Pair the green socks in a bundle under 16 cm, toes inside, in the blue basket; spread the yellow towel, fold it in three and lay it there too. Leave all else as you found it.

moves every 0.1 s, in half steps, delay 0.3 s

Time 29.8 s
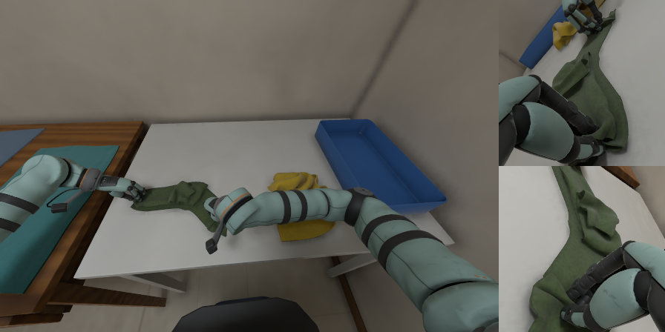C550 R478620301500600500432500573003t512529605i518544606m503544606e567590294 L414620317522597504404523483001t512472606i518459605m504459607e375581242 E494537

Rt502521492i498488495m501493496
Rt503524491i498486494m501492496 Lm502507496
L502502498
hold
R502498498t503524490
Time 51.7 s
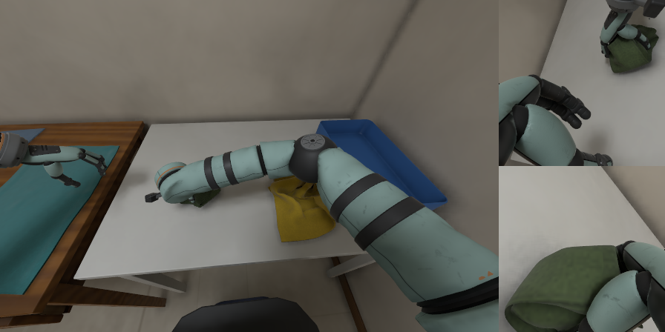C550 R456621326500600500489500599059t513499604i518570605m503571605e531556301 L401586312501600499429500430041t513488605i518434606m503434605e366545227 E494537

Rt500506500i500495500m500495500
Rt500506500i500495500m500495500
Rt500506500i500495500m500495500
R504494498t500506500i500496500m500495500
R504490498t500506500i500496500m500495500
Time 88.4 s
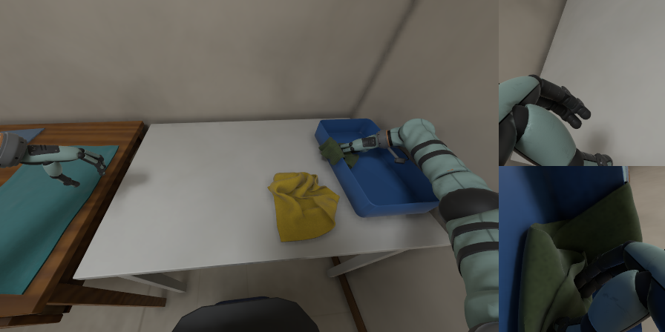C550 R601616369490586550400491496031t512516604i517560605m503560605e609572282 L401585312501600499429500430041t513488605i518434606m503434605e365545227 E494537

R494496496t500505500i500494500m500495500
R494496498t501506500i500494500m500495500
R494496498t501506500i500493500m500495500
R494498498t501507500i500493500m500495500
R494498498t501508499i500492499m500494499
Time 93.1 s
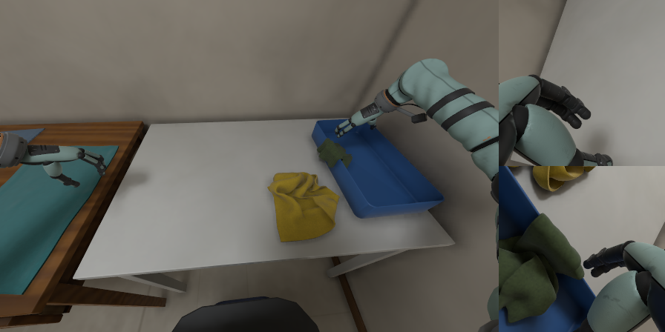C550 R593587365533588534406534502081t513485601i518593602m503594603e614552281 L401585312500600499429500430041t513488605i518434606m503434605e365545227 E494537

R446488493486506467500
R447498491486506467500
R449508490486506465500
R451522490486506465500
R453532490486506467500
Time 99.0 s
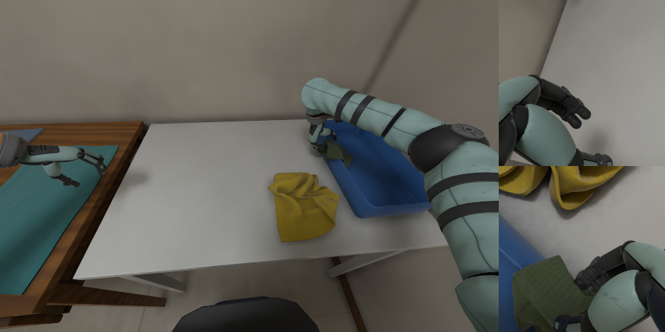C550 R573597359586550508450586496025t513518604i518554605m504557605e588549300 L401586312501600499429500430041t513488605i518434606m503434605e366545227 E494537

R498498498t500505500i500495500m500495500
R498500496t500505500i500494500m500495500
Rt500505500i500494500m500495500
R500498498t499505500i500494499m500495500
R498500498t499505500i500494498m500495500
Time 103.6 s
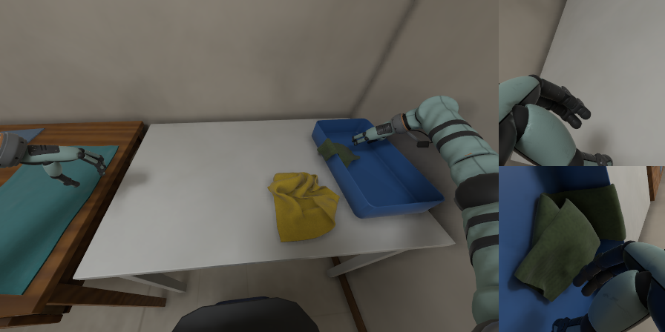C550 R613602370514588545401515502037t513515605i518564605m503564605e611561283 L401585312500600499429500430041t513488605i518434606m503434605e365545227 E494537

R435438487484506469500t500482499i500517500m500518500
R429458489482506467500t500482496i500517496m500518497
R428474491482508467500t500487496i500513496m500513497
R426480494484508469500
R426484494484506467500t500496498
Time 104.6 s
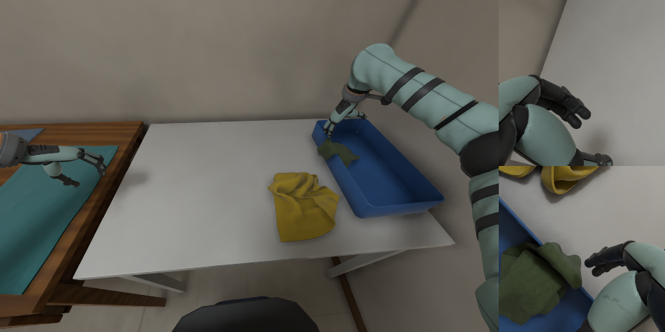C550 R581583364567571520427568502081t513485601i518594602m503594603e602545292 L401585312500600499429500430041t513488605i518434606m503434605e365545227 E494537

R458556496489504477500
R476556495493502484500
R492550496498502492500
R500538496
R502524496
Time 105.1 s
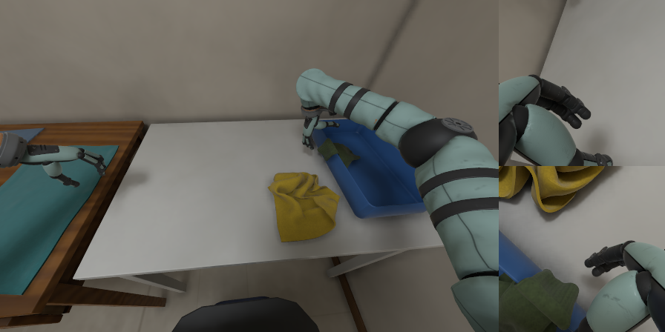C550 R567594362585552508449586496081t512484600i518594602m503594603e583548302 L401585312501600499429500430041t513488605i518434606m503434605e366545226 E494537

R504510498
hold
hold
hold
R514506499
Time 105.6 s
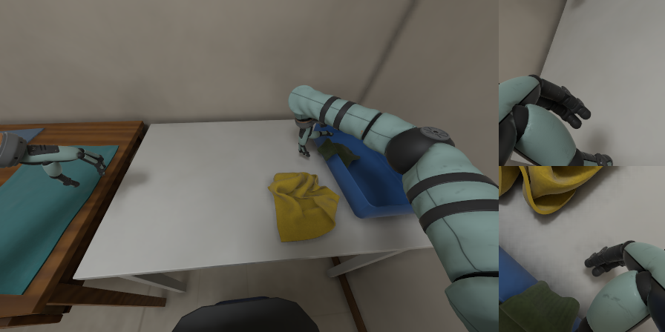C550 R567602362586550507450587496081t512484600i518594602m503594603e580553303 L401585312501600499429500430041t513488605i518434606m503434605e366545227 E494537

R528514503
R538518506
R542516506
R544510502
R544500500
R536488500
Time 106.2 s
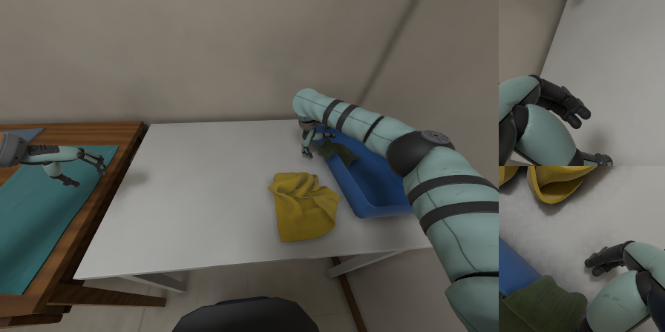C550 R572605364586550507450587496081t512484600i518594602m503594603e582555302 L401585312501600499429500430041t513488605i518434606m503434605e366545227 E494537

R528476499
R514464497
R502454496
R494458496
R490468496t500503502i500495503m500498502
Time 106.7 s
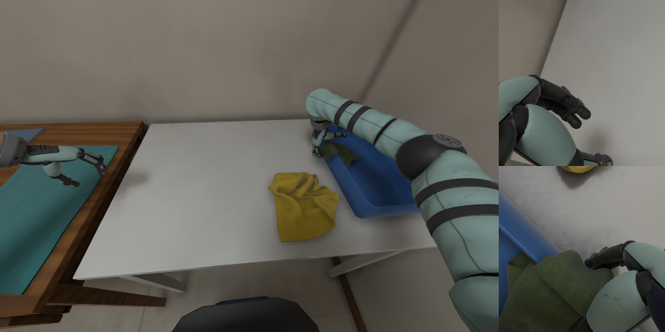C550 R582605365586550507450587496081t512484600i518594602m503594603e586555300 L401585312501600499429500430041t513488605i518434606m503434605e365545227 E494537

R492480498t500505503i500493503m500496503
R494490498i500493503m500495503
R494494496t500506502i500495502m500494501
R494494496t500505502m500494500
R496494496i500496501
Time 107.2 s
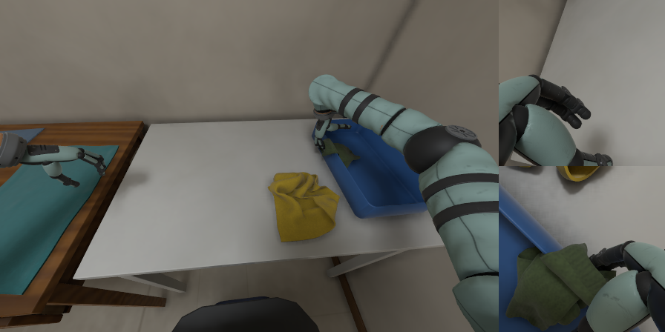C550 R580596365586550507450587496081t512486602i518591603m503593604e586550301 L401585312501600499429500430041t513488605i518434606m503434605e366545227 E494537

R496494496i500495500m500495500
R496494496t500503500m500495500
R496494498t500506500i500496499m500495500
R496494498i500495500m500495500
R496494496t500505500i500494500m500495500
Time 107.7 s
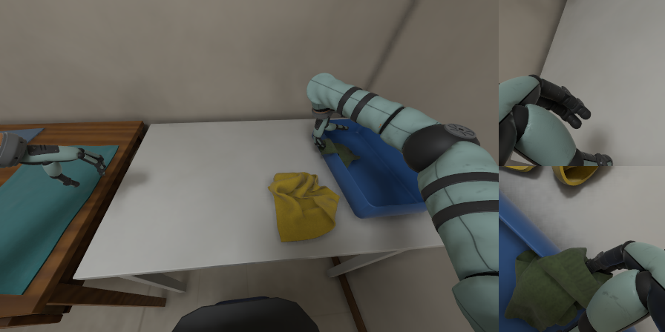C550 R579595365586550507450587496079t513493604i518583606m503585605e586550301 L401585312501600499429500430041t513488605i518434606m503434605e366545227 E494537

Rt500505500i500494500m500495500
R498496496t500506500i500495500m500495500
Rt500506500i500494500m500495500
R498498498t500505500i500494500m500495500
R498498498t500505500i500494500m500495500
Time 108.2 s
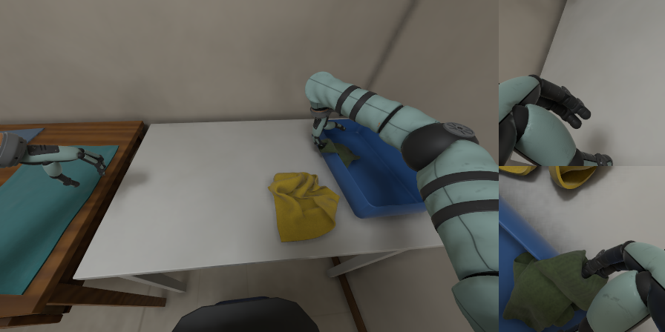C550 R577594365586550507450587496062t513501604i518575605m503576605e585549301 L401585312501600499429500430041t513488605i518434606m503434605e366545227 E494537

R498500496t500505500i500495500m500495500
R498500496t500505500i500495500m500495500
R498500496t500505500i500495500m500495500
Rt500505500i500495500m500495500
R500500498t500504500i500495500m500495500
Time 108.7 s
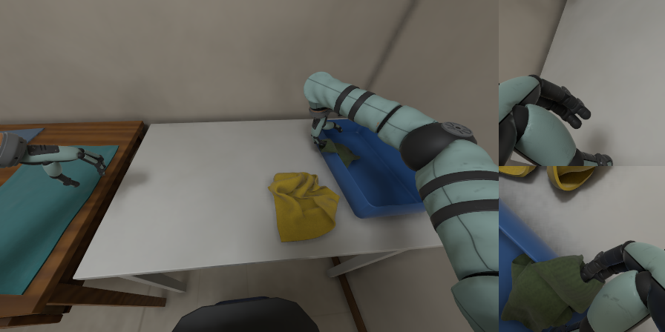C550 R576595365586550507450587496048t513508604i518567605m503570605e584550301 L401585312501600499429500430041t513488605i518434606m503434605e366545227 E494537

R498500498t500504500i500495500m500495500
R498500496t500504500i500495500m500495500
R498500496t500504500i500495500m500495500
Rt500504500i500495500m500495500
R498500498t500504500i500495500m500495500
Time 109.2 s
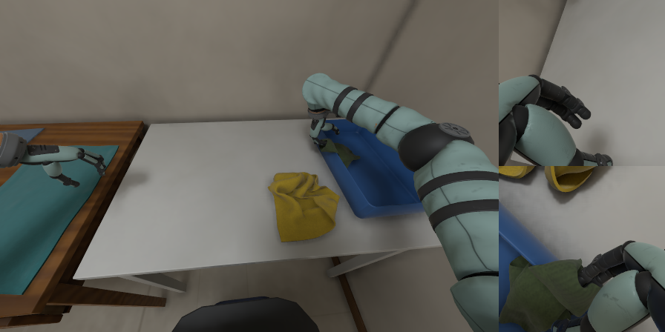C550 R575595365586550507450587496034t513514604i517560605m503562605e584550301 L401585312501600499429500430041t513488605i518434606m503434605e366545227 E494537

Rt500504500i500495500m500495500
R498500496t500505500i500495500m500495500
R498500496t500505500i500495500m500495500
R498500496t500505500i500495500m500495500
Rt500505500i500495500m500495500
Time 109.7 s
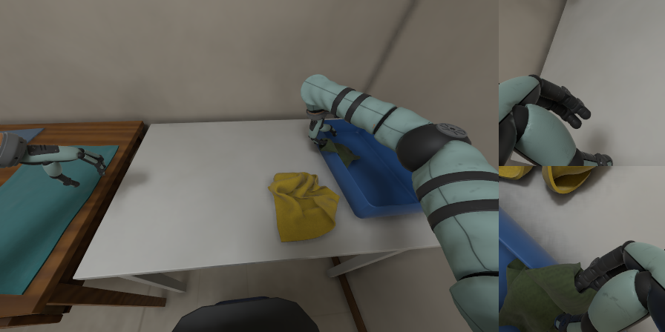C550 R575596365586550507450587496021t513520604i517552605m503555605e583550302 L401585312501600499429500430041t513488605i518434606m503434605e366545227 E494537

R498500498t500505500i500495500m500495500
R498500498t500505500i500494500m500495500
Rt500505500i500494499m500495500
R500498496t500505500i500494499m500495500
Rt500505500m500494500
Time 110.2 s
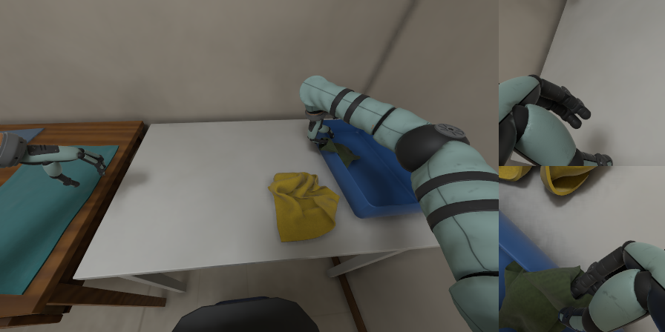C550 R574597364586550507450587496007t513527605i517545606m503547605e583551302 L401585312501600499429500430041t513488605i518434606m503434605e366545227 E494537

Rt500506500m500494500
Rt500508499
Rt501509497m500497498
Rt501517494i499491496m501494496
Rt502523491i498486494m501492495
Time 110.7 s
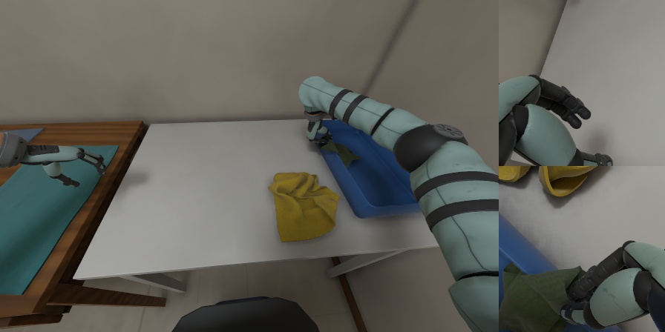C550 R573597364586550507450587496000t513530606i518541605m503540606e583551302 L401585312501600499429500430041t513488605i518434606m503434605e366545227 E494537

Rt502523490i498485493
hold
hold
hold
hold
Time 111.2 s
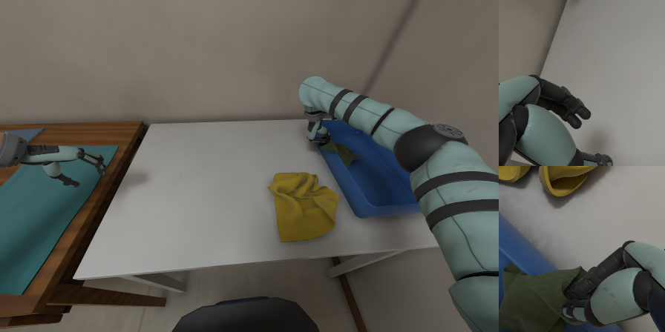C550 R573597364586550507450587496000t512532605i517541605m502538605e583551302 L401585312501600499429500430041t513488605i518434606m503434605e366545227 E494537

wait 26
R508490498502498508500
R516480497507496516500
R524472497511494523500
R530470497514492531500
R536476498514492535500
R540484500514492535500
R542490502514492535500
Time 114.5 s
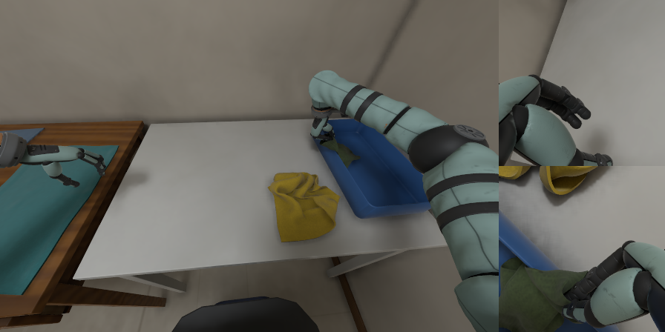C550 R576594365580559512441581498000t512532605i517541605m502538605e590549299 L401585312501600499429500430041t513488605i518434606m503434605e366545226 E494537

R542494502514492533500
R542500502514492533500t503523491
R544504502516492533500
R544510504516492535500
R544518504514492535500
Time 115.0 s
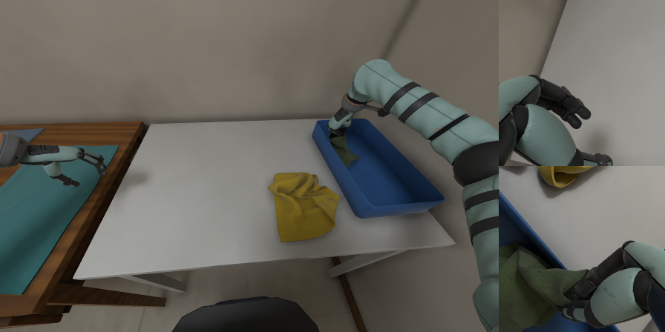C550 R585591366555579526418557501000t512532605i517541605m502538605e605551290 L401585312501600499429500430041t513488605i518434606m503434605e365545227 E494537

R544526504514492533500
R542528506516494533500
R538532506514494531500
R536538504511492527500
R532538502511494523500
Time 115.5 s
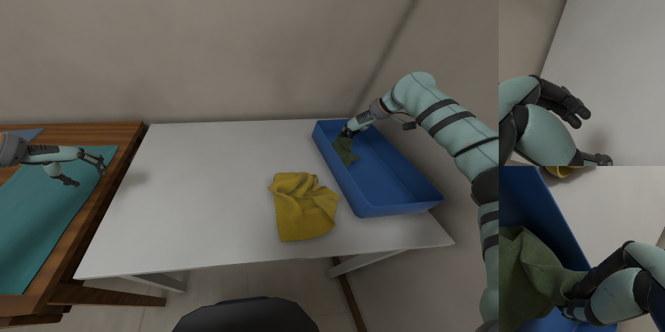C550 R596596369524589539404526499000t512532605i517541605m502538605e612557283 L401585312501600500429500430041t513488605i518434606m503434605e365545227 E494537

R526532501509496520500t503522491i499486494
R518518499507498512500t502513495i500495498m501500499
R510506498t501495499i501512501m501515501
R506498496t500482499i500523500m500522500
R508496498t501479499i500523500m501523500
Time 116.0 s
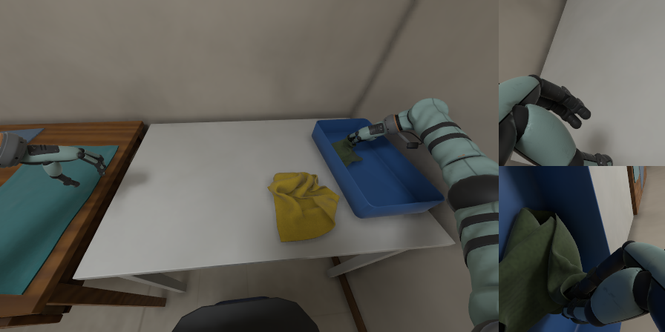C550 R605607371496587549400499494000t512532605i518541605m502538605e607565285 L401585312500600499429500430041t513488605i518434606m503434605e365545227 E494537

R508496498500500500500t500483500i500518499m501516499
R506494498t500493500i500508500
R508492496i500502500
R510488494m500501500
R512478489
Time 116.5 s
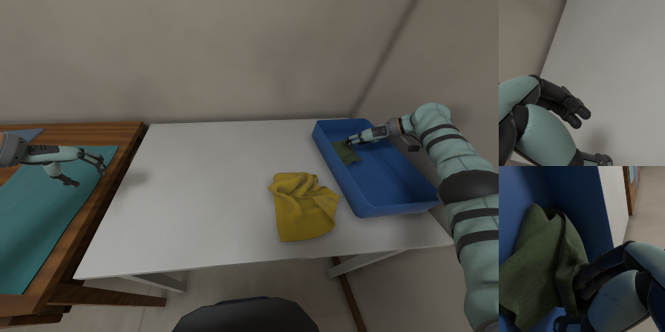C550 R607607372495587550400498494036t513515604i518563606m503562605e605564287 L401585312500600499429500430041t513488605i518434606m503434605e365545227 E494537

R513470485
R513462479
R511456475
R509450474e531482473
R507448474
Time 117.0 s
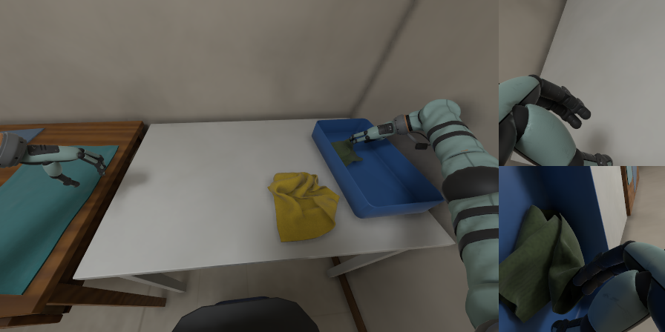C550 R611603371496587550400498494040t513513605i518566606m503565605e606562287 L401585312501600499429500430041t513488605i518434606m503434605e365545227 E494537

R507458476
R505470482
R502484490
hold
hold
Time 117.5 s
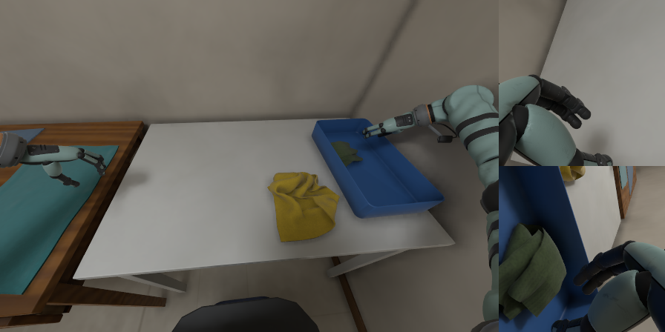C550 R614591365496587550400499495040t513513605i518566606m503565605e615558279 L401585312501600499429500430041t513488605i518434606m503434605e365545227 E494537

hold
R498500490496508502500
R493500480494516504500
R489500471490524506500
R482502465486530509500
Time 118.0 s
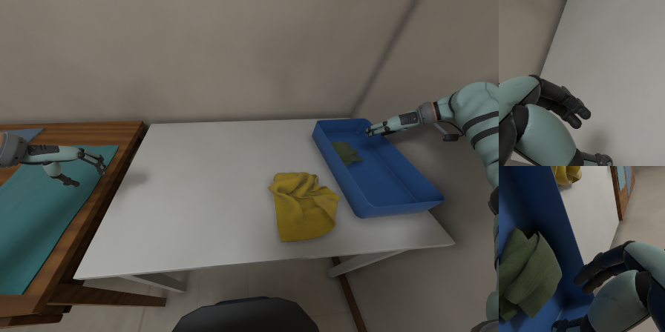C550 R614590363497587548400498497040t513513605i518566606m503565605e618558276 L401585312501600499429500430041t513488605i518434606m503434605e366545227 E494537

R478502463486532509500
R478502461484532509500
R478502461484532511500
R480502463484534511500
R480502463484534509500
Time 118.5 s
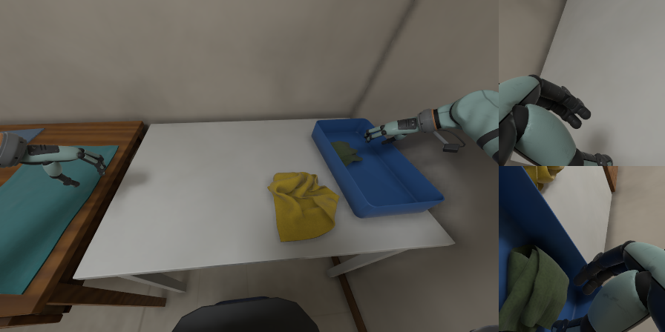C550 R609591354503593537403493525040t513513605i518566606m503565605e627555262 L401585312501600499429500430041t513488605i518434606m503434605e365545227 E494537

R480504463486532509500
R482512467486532509500
R487520473484534509500
R489530480484534511500
R491536484484532509500
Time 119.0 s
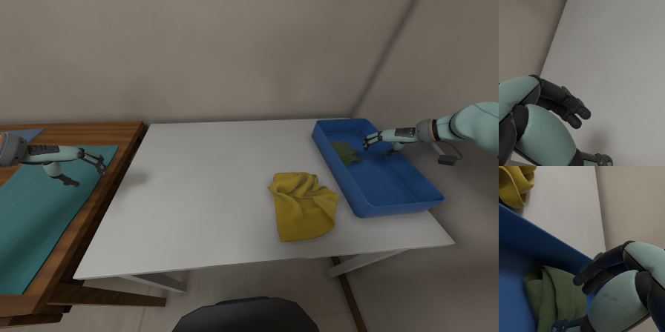C550 R605593345506597524416492553040t513513605i518566606m503565605e630547253 L401585312501600499429500430041t513488605i518434606m503434605e365545227 E494537

R491538486484532509500
R491540486486532509500
R494542490488530507500
R494544494490524506500
R494550504494514504500
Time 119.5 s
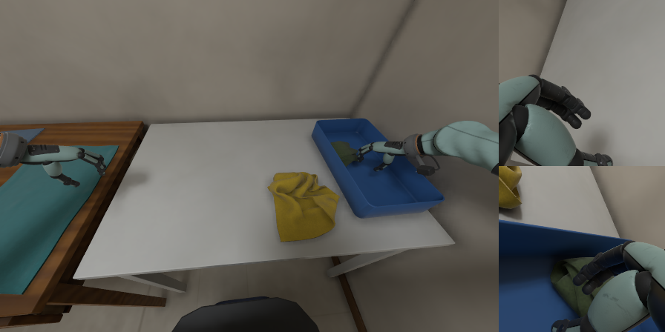C550 R602604340503600507438496578040t513513605i518566606m503565605e631543250 L401585312500600499429500430041t513488605i518434606m503434605e365545227 E494537

R495552514e493538528
R495536528e490540535
R498518540e488544535
R498506546
R496498550
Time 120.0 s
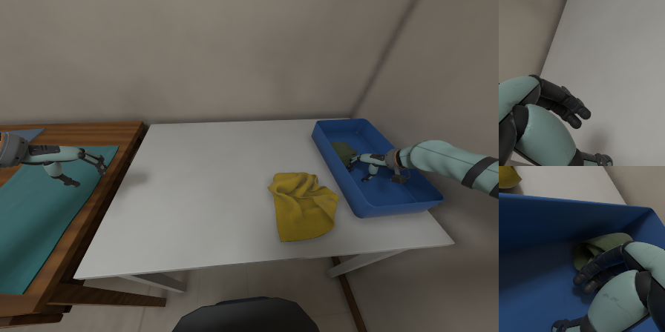C550 R600618343499600500450500587040t513513605i518566606m503565605e629552256 L401586312500600500429500430041t513488605i518434606m503434605e365545227 E494537

R496496550
R496496550
R496496552
R496496552
R496496552
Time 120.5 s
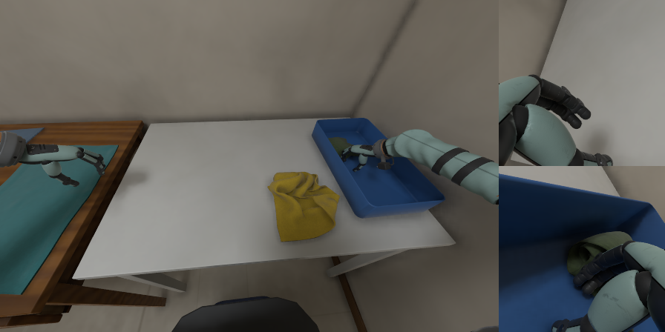C550 R599619355499600500450500586040t513513605i518566606m503565605e625560264 L401585312500600499429500430041t513488605i518434606m503434605e365545227 E494537

R496496550
R498496538
R499496526
R499496512
hold
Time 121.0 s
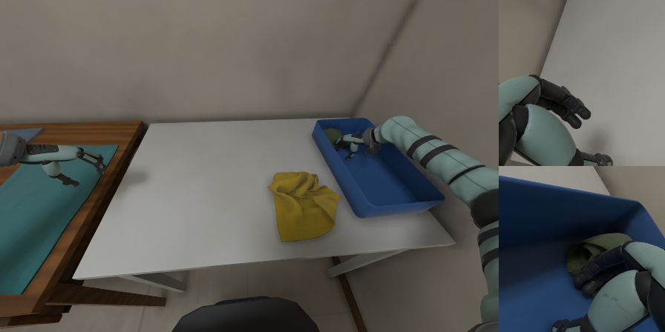C550 R598619369499600499450500586040t513513605i518566606m503565605e615566277 L401585312500600499429500430041t513488605i518434606m503434605e365545227 E494537

hold
hold
R502494490
R501490482
R501480472
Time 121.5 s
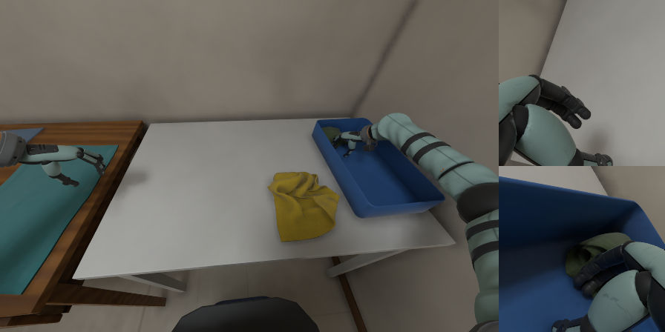C550 R597619372500600500450500587040t513513605i518566606m503565605e612566280 L401585312500600499429500430041t513488605i518434606m503434605e365545227 E494537

R502466462
R502444454
R500428452
R496416452498498500500
R488414451498494500500
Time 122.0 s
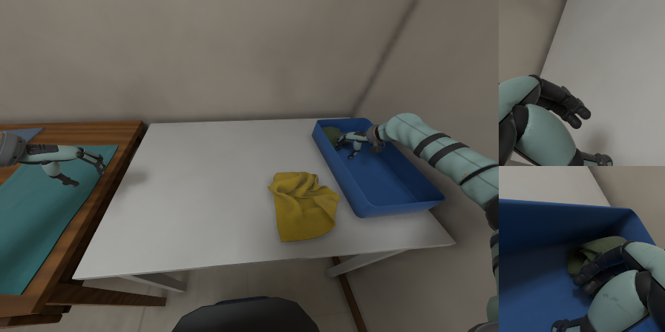C550 R598612364500600501450500587040t513513605i518566606m503565605e620561272 L401585312501600499429500430041t513488605i518434606m503434605e365545226 E494537

R469426447498488502500e517448469
R451442444498480502500
R433462439500472502500
R419478436500466502500
R413482436498464502500
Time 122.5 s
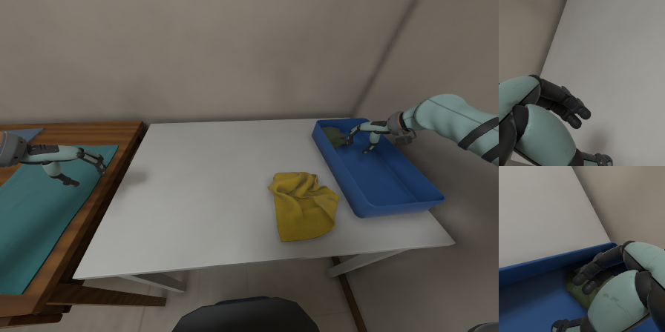C550 R594594352501600500445500583040t513513605i518566606m503565605e626549264 L401585312501600499429500430041t513488605i518434606m503434605e365545227 E494537

R411484434498464502500
R411486434498462502500
R411486434498462502500
R413488434498462502500
R413496432498462502500
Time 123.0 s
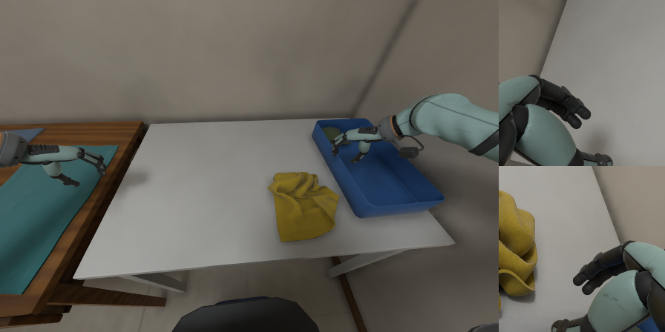C550 R572589334501600501421500562040t513513605i518566606m503565605e628543258 L401585312500600499429500430041t513488605i518434606m503434605e365545227 E494537

R416506428500464502500
R422516426500464502500
R428526425498462500500
R430534425498462500500
R435540429500466502500
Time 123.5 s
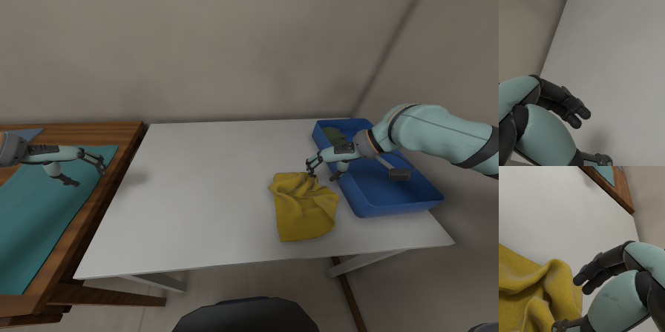C550 R549589314500600501405500531040t513513605i518566606m503565605e627545261 L401585312500600499429500430041t513488605i518434606m503434605e365545227 E494537

R443544435500470502500
R453542446498476502500
R464536458498482502500
R477526471500488500500
R487518481500494500500
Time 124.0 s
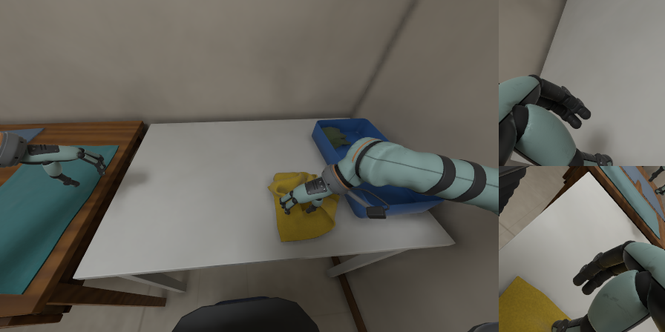C550 R532600295500600500400500500040t513513605i518566606m503565605e623556269 L401585312501600499429500430041t513488605i518434606m503434605e365545227 E494537

R494508490
hold
hold
hold
hold
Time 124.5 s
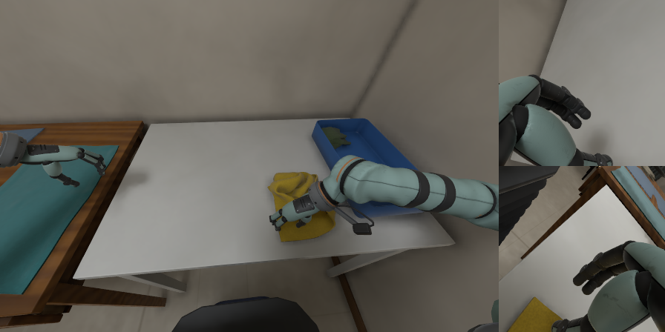C550 R527606289500600500400500492040t513513605i518566606m503565605e620563272 L401585312501600499429500430041t513488605i518434606m503434605e365545227 E494537

R504512498502498500500
R504528498
R504540496
R504548496
R504546498500498502500
R502536498
R502522498502500500500
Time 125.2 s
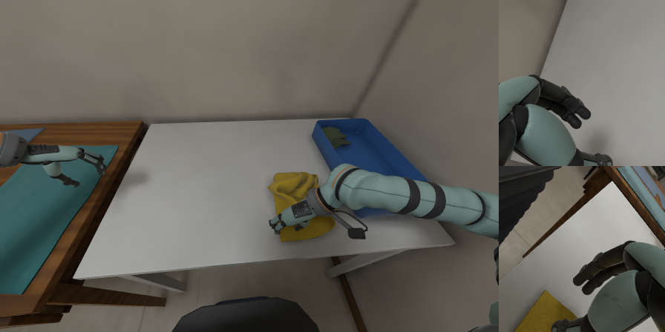C550 R528615289500600500400500492040t513513605i518566606m503565605e620568270 L401585312501600499429500430041t513488605i518434606m503434605e365545227 E494537

R502508498t500503500i500497500m500498500
R504504498t500505500i500494500m500495500
R506504500
R508502500t501505500i500494500m500496500
R508504500t500505500i500494500m500496500
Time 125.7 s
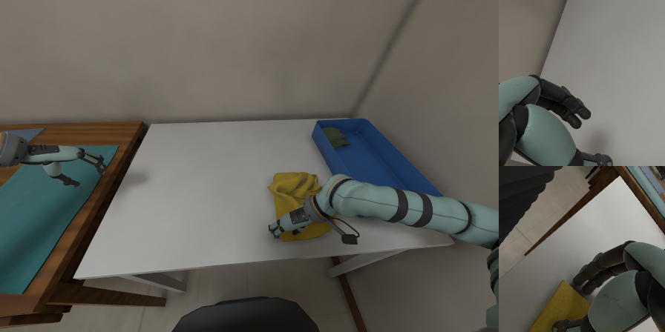C550 R528620289499600501400500491038t512513604i518564606m503564605e620572269 L401585312501600500429500430041t513488605i518434606m503434605e366545227 E494537

R506504500t500504500i500494500m500496500
R506502500t500504500i500494500m500496500
R506502500t500504500i500494500m500496500
R506504500t500504500i500494499m500496500
R506502498i500494499m500496500
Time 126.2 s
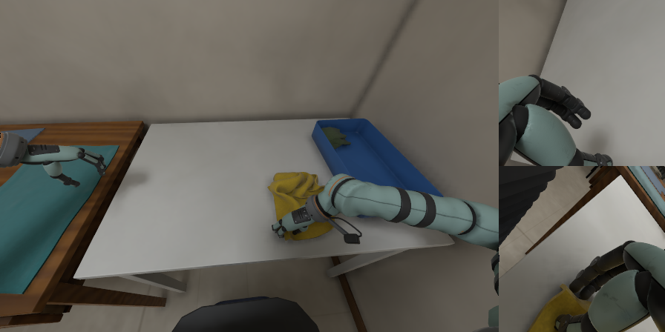C550 R530620290500600501400500491023t513520604i518554606m503557605e621571268 L401585312501600500429500430041t513488605i518434606m503434605e365545227 E494537

R506502498t500503500i500494500m500495500
R506502500t500503500m500495500
R508502500t500503500i500495500m500495500
Rt500503500i500494499m500495500
R506502500t500502501i500494499m500495500
